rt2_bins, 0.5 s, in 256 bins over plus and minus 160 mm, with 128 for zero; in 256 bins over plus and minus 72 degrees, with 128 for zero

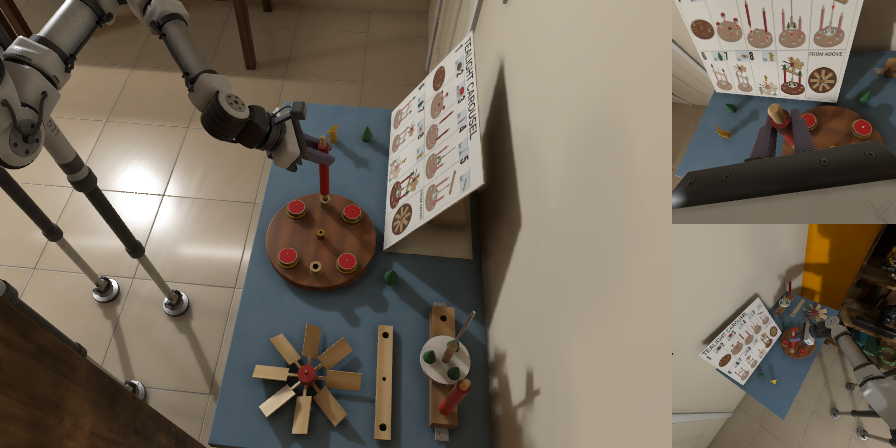R 715 230 195, 67 38 -64, 49 -87 0, 20. Base. Camera 909 -384 940, -15 52 -84, 96 27 0

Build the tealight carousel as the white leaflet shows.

0 128 128 116 128 128 128 228 128 128 128
